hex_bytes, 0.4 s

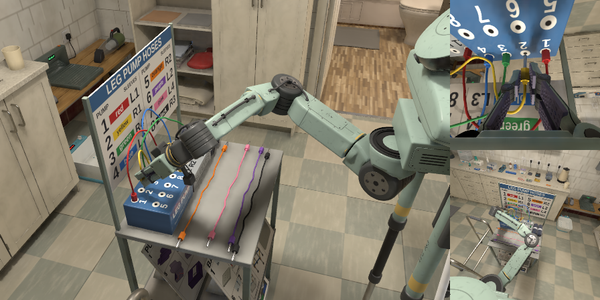R -222 707 817, -64 71 31, -44 0 -90, 14. Camera 858, 0 60 80, 100 1 0

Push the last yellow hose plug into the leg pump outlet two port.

7BA8068678057EC7FCF02
